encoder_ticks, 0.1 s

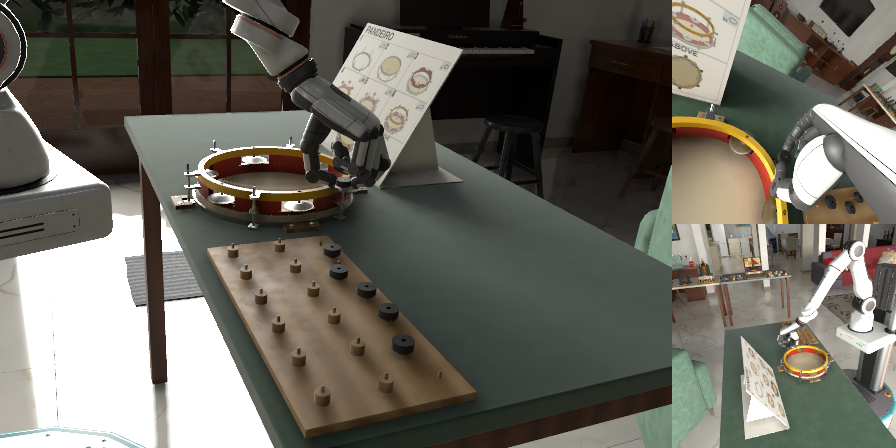R joints 11 15 130 -88 23 104, 558 -154 55, 0 0 -100, 71 -70 0, 9, tips 25 45 154, 25 87 156, 9 62 101, -14 57 90, -30 56 81. Torso joints 489. Base. Camera -146 -936 426, 61 69 -38, 76 -64 6
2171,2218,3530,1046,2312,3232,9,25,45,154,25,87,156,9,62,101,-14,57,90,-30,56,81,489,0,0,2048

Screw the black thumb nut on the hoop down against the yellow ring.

2139,2234,3505,1118,2406,3227,0,25,52,151,26,79,153,9,62,97,-14,57,86,-29,57,77,489,0,0,2048
